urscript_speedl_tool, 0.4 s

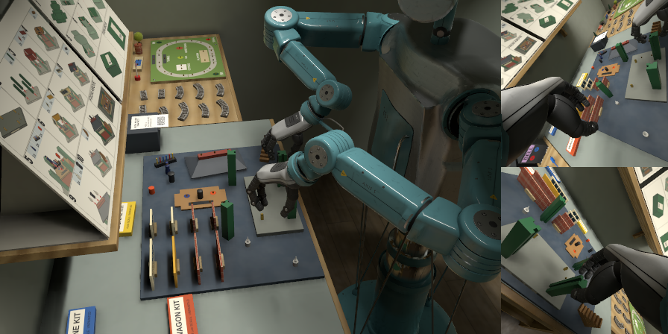R 78 786 1118, -10 97 22, -99 -7 -12, 33, tips 15 22 125, 21 70 126, 4 70 125. L 45 702 808, -5 100 3, 85 5 -52, 35, tips 15 -22 124, 21 -72 125, 4 -72 125. Base. Camera 915, 0 60 80, 100 1 0

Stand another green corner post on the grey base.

speedl(in_tool([0.056, 0.081, -0.112, -0.06, 0.15, -0.34]), a=5) # right
rq_move(148) # right
set_thumb([-0.001, -0.003, 0.000]) # right
set_index([0.000, 0.006, -0.002]) # right
set_middle([0.000, 0.006, 0.000]) # right
speedl(in_tool([0.000, 0.000, 0.000, 0.00, 0.00, 0.00]), a=5) # left
rq_move(162) # left
set_thumb([0.000, 0.000, 0.000]) # left
set_index([0.000, 0.000, 0.000]) # left
set_middle([0.000, 0.000, 0.000]) # left
set_base([0.000, 0.000, 0.000])
